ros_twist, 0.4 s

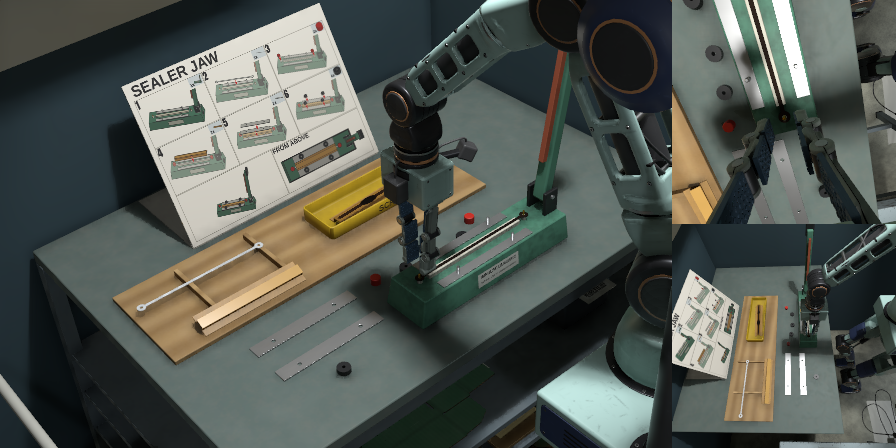R 431 68 110, 1 0 -100, -100 -1 -1, 26. Base. Camera -523 875 1151, 65 -45 -61, -61 -79 -8

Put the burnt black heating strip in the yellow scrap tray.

twist: {linear: {x: -0.002, y: 0.000, z: -0.024}, angular: {x: 0.00, y: 0.00, z: 0.00}}
gripper: {position: 0.026}
cmd_vel: {linear: {x: 0.000, y: 0.000}, angular: {z: 0.000}}
